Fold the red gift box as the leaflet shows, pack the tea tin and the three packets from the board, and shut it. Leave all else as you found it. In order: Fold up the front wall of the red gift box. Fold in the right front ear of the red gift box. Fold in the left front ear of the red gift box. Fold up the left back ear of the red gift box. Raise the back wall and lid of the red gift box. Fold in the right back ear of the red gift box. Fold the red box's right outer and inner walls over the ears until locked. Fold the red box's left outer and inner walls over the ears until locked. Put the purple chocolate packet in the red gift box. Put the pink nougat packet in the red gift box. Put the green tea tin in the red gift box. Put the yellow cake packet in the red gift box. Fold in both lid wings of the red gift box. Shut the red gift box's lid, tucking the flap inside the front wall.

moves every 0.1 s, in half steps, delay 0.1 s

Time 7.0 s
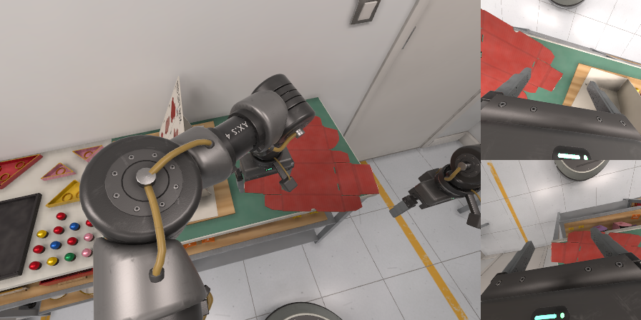C557 R606645305500600500404500472110e665565306 L509638320500600500404500472110e474553273

hold
B504500496
B516500485
B530499471
B543498459
R504506511 L505508513 B551498452
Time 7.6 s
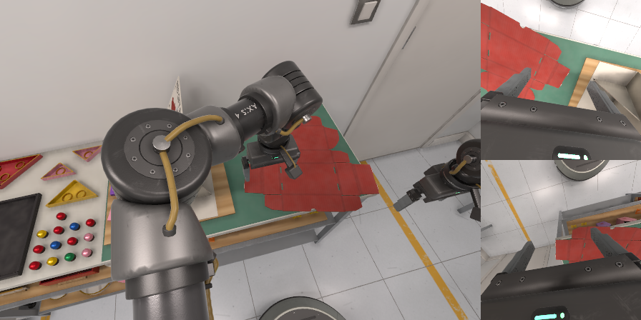C557 R611645310500600501402500478110e668565307 L515638330500600501402500479110e476553284

L505504509 B555498449
B554498449
B547498455
B537499464
B523499478
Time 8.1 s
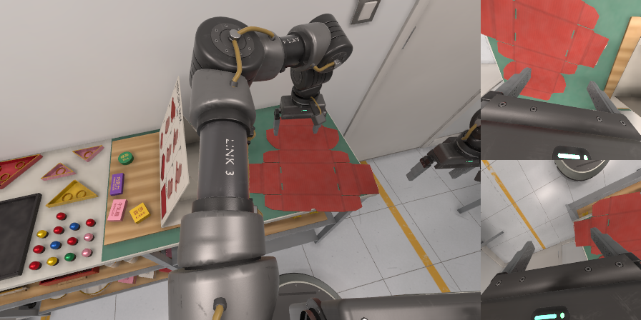C557 R627646328500600500400500495110e684565314 L536639364500600500400500495110e491553327

L495496493 B509500491
R495496491
hold
R497498497
hold
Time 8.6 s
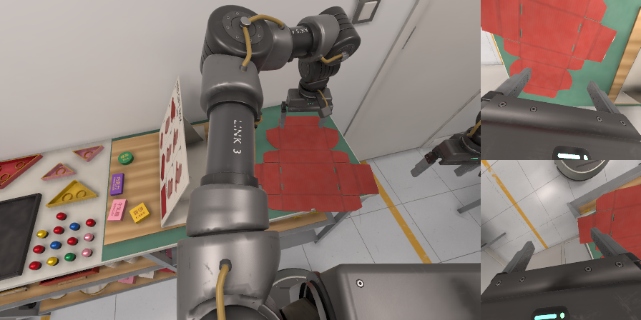C557 R631645330500600500400500499110e688565315 L541638370500600500400500499110e495553335

L502504506
hold
hold
R492500494500496500460 L498500494500508500500
R468516492501480502460e477494519 L500520494500544500500e504494499
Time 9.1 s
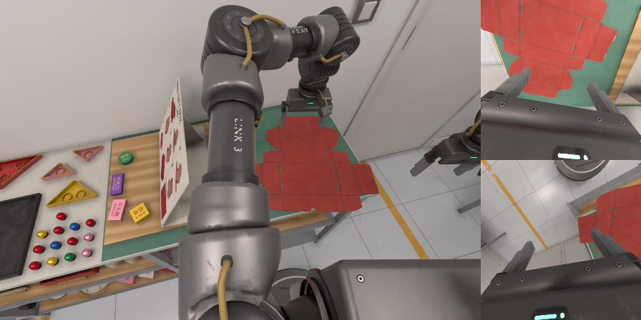C557 R631645330500600500400500499110e688565315 L542638370500600500400500500110e495553335

R440534487501460504460e449486537 L500540494500584500500e504496499
R415546481501442504460e419480554 L499550490500606500500e504502501
R400552476501432504460e400498561 L497550486500610500500
R393556472503430503460e396524560 L497548486502610499500
R392558470503428503460 L499550485502612499500
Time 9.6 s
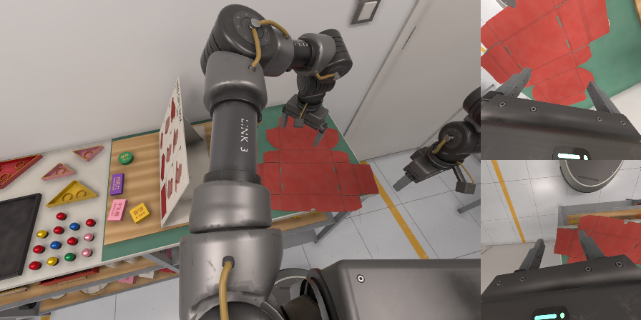C557 R612656326497600500410498456059e673562326 L541649368500600500430500571110e496553335

R395558471503428501460 L502548487500610500500
R393560472502426499463 L502550487501610502500
R393558472502428499500 L498548488501610502500e501526504
R393556472501430497500 L497550486500612500500e498536505
R404548474501436497500 L497548486500610500500e498540505
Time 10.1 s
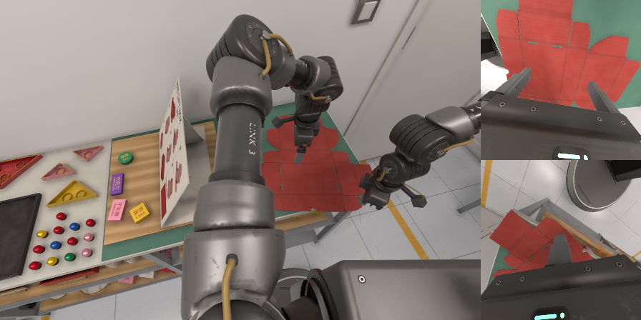C557 R585671318497600500456499410000e641576337 L542662365500600501521500598110e498557336

R415544477501444497500 L499548485500612500500e501538504
R436536482501456497500 L502548487500610500500e505534502
R453526487501466497500 L502550487500610500500e507532502
R474512492500480500500 L500548487500608500500e501538502
L500544487500602500500e499538503
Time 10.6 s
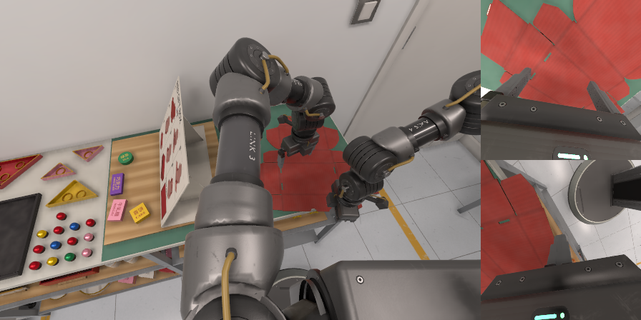C557 R567681314500600500496500400000e616584337 L541675361500600500593500536110e498566337

L499528492500564500500e499526503
hold
L502500499502504499500
hold
L500500500500500500500
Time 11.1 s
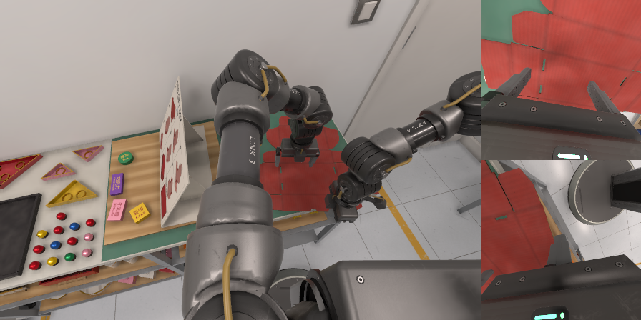C557 R566681313500600500498500400000e615585336 L541680360500600500600500497110e498572337

hold
hold
R497528503 L497528499499500504500
R494550506 L495552498501500508500e516554497
R496550508 L497554497
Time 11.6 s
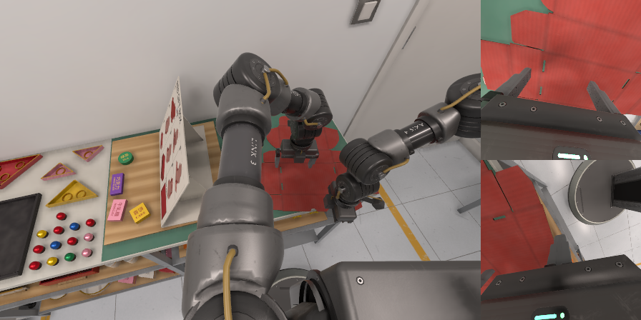C557 R566685314500600500498500400000e615586336 L541683360498600500600502497110e499573337

R499532509502500499500 L497536499
R499520504 L497526499
R501514502 L499524498
R501508504 L499528498
L499534498
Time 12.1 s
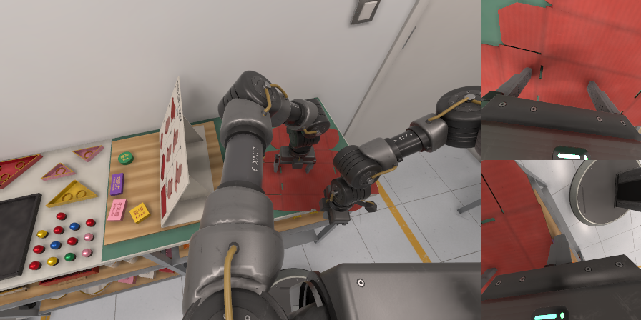C557 R565691315500600501498501400000e614593335 L541690360498600501600502497109e501582336

R501502508
hold
hold
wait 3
R500502506
R501502510 L499532498
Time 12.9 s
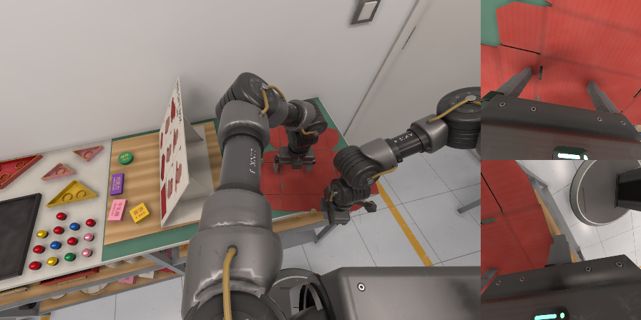C557 R565692315500600501498501400000e615593335 L541691360500600501600500497109e499582336

hold
hold
hold
R501502515
R501502521
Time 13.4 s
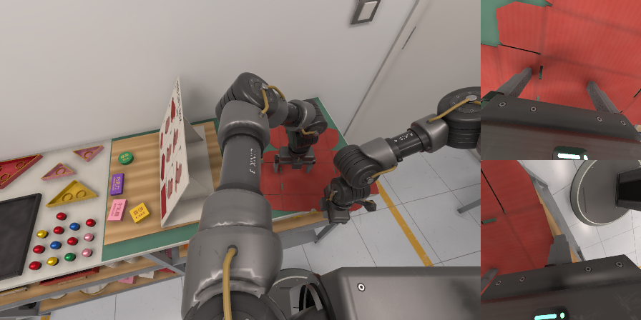C557 R565692316500600501498501400000e615593335 L541691360500600501600500497109e499582336

R500502519
R502500516
R502494516500502500500
R502488516
R500482517515502501500
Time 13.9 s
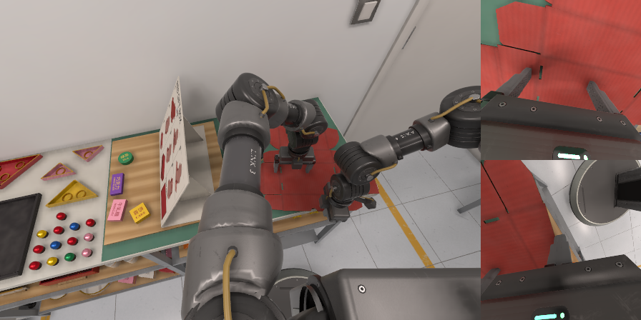C557 R565691317500600499497499400000e616592335 L541691360500600501600500498109e499583336

R500480519532500499500e466476501
R501478521540500499500e448474497
R500476525540500499500
R499476528540500499500
R499476532536500500500e431474486
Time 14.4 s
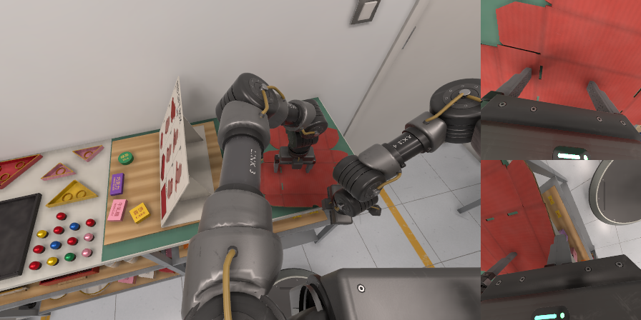C557 R566685319501597526498526403000e608588335 L541691360500600501600500498109e499583336

R499480534528500501500e440466487
R498484537520500502500e461468492
R501496544e493482498
R501506551502500499500
R503500552494500500500
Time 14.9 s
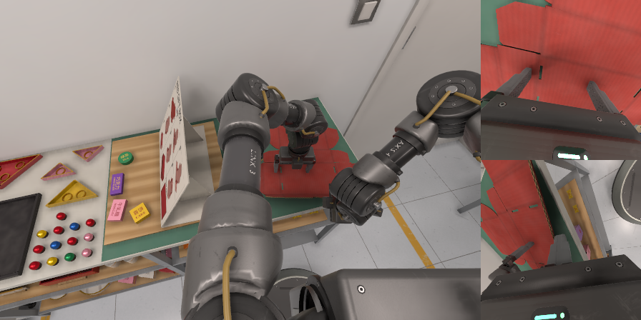C557 R565681326501591542498542409000e596581333 L541691360500600501600500498109e500583336

R503490552490502501500
R504492558490502501500e559488517
R505500562487500500500e560500513
R504510558489500500500e543504508
R505514549492500501500
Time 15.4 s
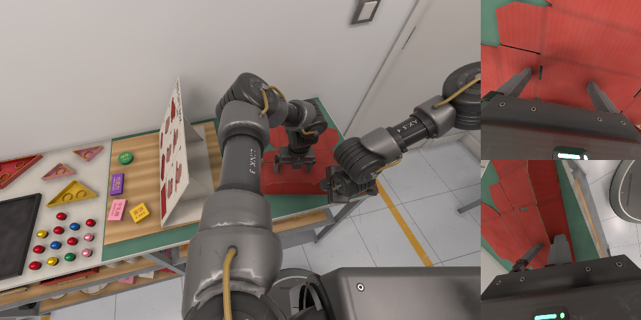C557 R566680337501594533498533406000e609579336 L541691360500600501600500498109e499583336

R503512533
R502508518498502501500
R502496493
R503488467501504502500
R516496431500520511500
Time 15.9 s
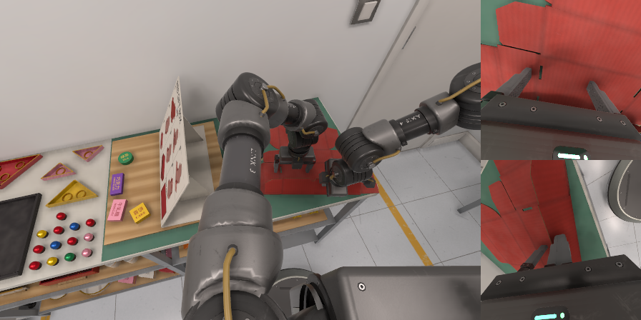C557 R566681341501595530497530405000e613580337 L541691360500600501600500498109e499582336

R535512413495540523500
R573524432494556532500e582538503
R605528461492566539500e641538497
R613530490493572541500e683544484
R598526508492566539500e687546459
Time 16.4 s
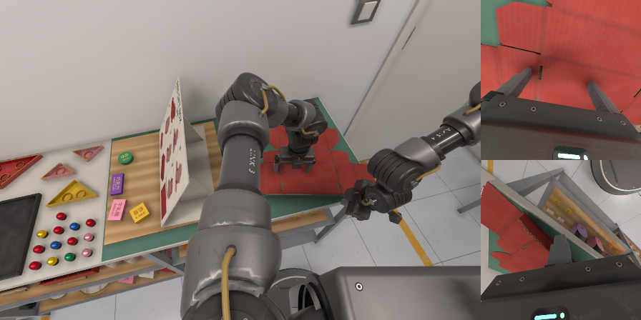C557 R582684324490595529450521416000e628586337 L541691360500600501600500498109e500583336

R561516510496542525500
hold
R498502505499502503500
hold
hold
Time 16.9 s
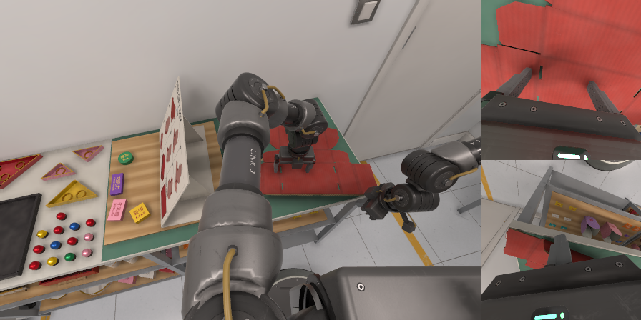C557 R592686324483594531428510431000e655593331 L541691360500600501600500498109e499583336

R506506528515498499500
R505504551525498500500
R501494563507498502500
R495482563482496509500
R483480561467496514500e538456495
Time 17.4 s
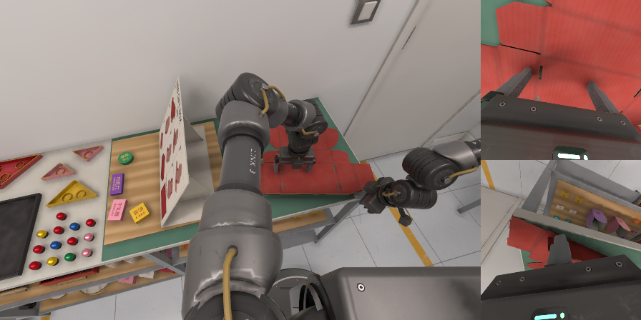C557 R593685333482591537429514431000e657593330 L541691360500600501600500498109e499583336

R473482550464496519500e523462498
R460486542465496521500e505476502
R447492531467496520500e489494506
R441502519471498519500
R440512504470500517500
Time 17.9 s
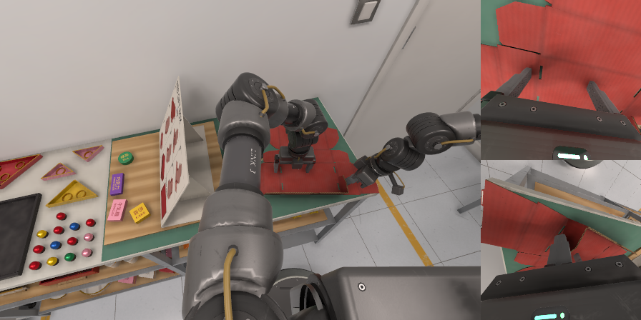C557 R583681343466594508432482429000e661586330 L541691360500600501600500498109e499583336

R447520495472500516500
R457522487477500514500
R469524483486500509500
R477524483
R487520488
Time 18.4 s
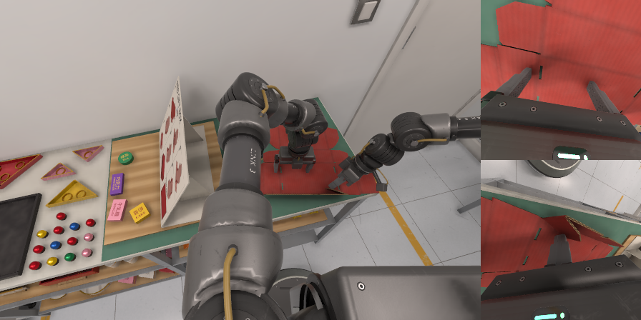C557 R572686339456589491435462434000e655593331 L541691360500600501600500498109e499583336

R494512494
R494506500
R490502508498504501500
R485492522493524498500
R486482539487544494540
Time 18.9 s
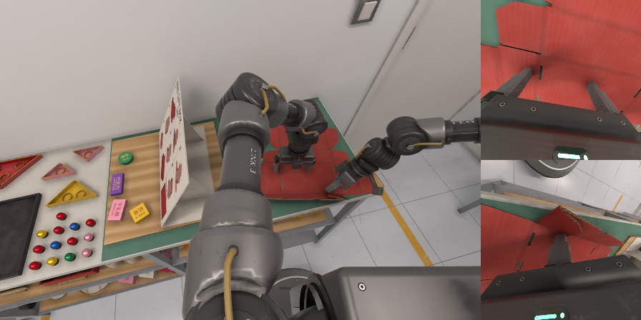C557 R570687338456589491433461436000e653596331 L541691360500600501600500498109e499583336

R495486559487556488540e474484511 L497522497
R504496571491556480540 L495506498498500507460
R500506559494540477540 L486470496500500506460
R492512537497522473540 L474430492504500505460
R488512521499512466540 L463404479511502502460
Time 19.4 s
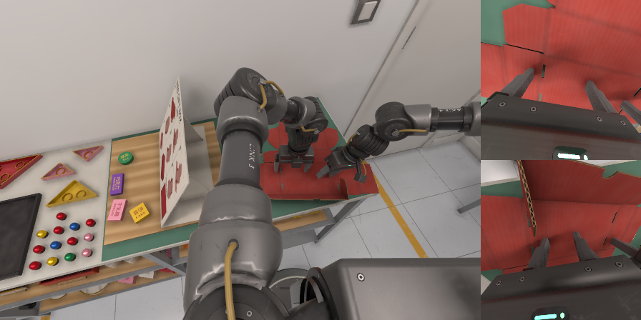C557 R568685352468595500409469473054e645593334 L539687360498600501600502498093e498581337

R486510515499512460540 L454408459515502499460
R488510515497514456535 L450428435516500497460e418436491
R490512514497514456500 L447452417516500497460e428452487
R496516508499508473500 L452474405516500497460e443474488
R499520503500504489500 L457488396516500497469e459492491
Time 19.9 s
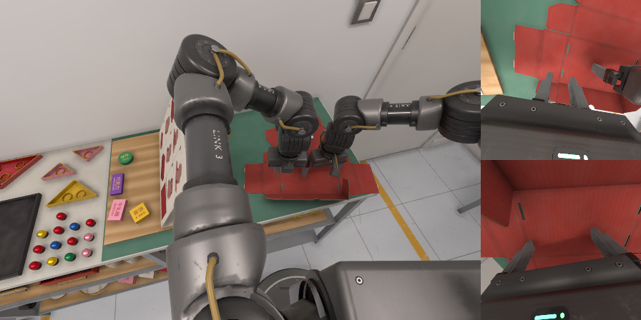C557 R565688356502600499401501484110e616590335 L527668345500599515600500498024e480563335

R504526501 L464504392516500497500e480514497
R504528499 L469524399516502497500e497554503
R504534499 L475558428516502497500e501598502
R504538499 L484586467515500495500
R504538499 L493586511511500496500e462614482
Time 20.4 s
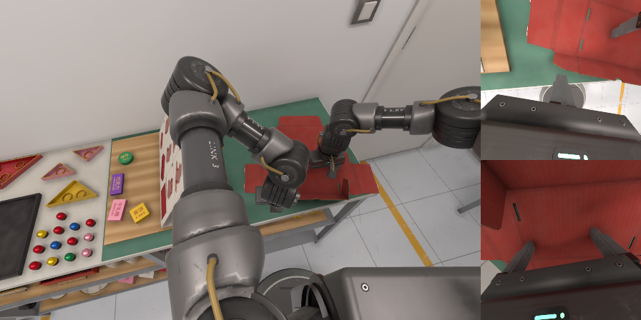C557 R565691356501600500401501485109e612592335 L519672322504596528600497497000e475572334

L496566542506500498500e443582471
L498536541502500499500e457542479
Le483510493
hold
L500502506
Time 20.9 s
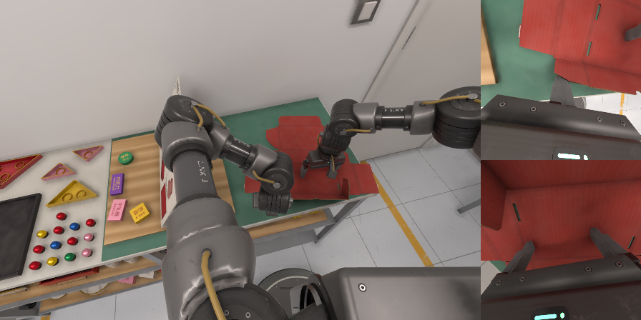C557 R565691356500600500401500485109e613592335 L518685326505594534600495497000e466590330

hold
R504538499 L498506511508500499500
L497508520525500500500
L497510527538500499500
L495512529542500500500
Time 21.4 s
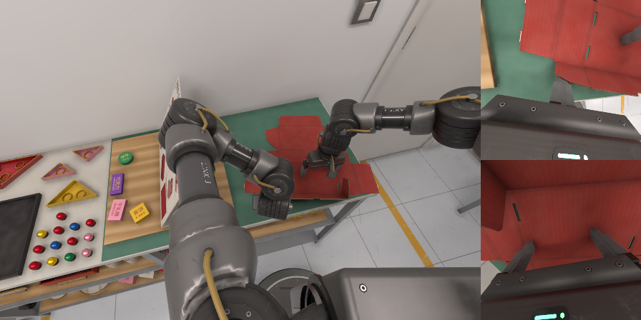C557 R565691356500600500401500485109e613592335 L518686328506589545600496496000e468592330

L492510526534500499500
L495506521510502499500
L498500524490502497500
L500494530483502495500
L502494531481504494500
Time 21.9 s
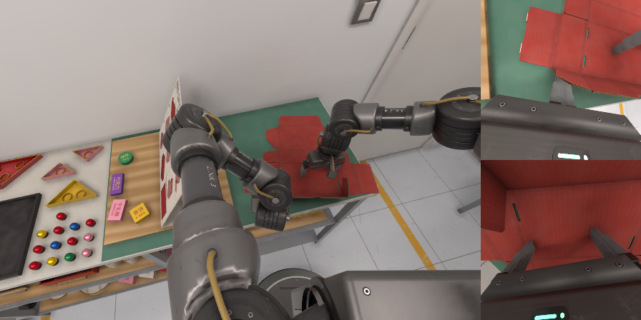C557 R565691356500600500401500485109e612593335 L518685331508582557600494494000e469595330

L503492527479504495500e442472485
L510486528471504491500e448468484
L523478536461506484500e453456487
L539476539454508478500e470452494
L554480534455508474500
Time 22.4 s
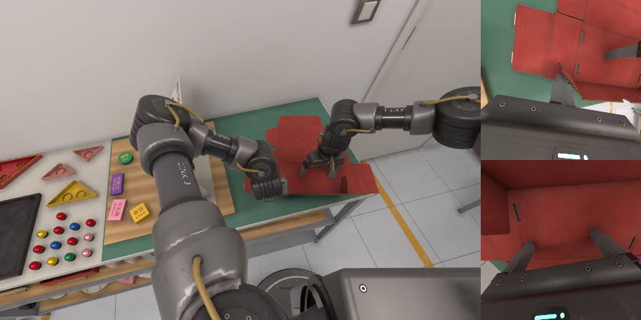C557 R565691356500600500401500485109e613592335 L521682338518592534598484493000e456586327

L559490524457508473500
L558504514457504475500
L552518503460502476500
L549528493465500478500
L538532487475500483500
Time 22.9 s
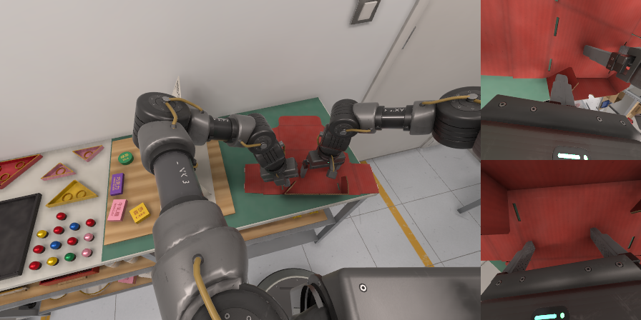C557 R565691356500600500401500485109e613592335 L535681340539592498592461499000e456585327

L527532486487500492500
L516526490
L509516495
hold
L497506503
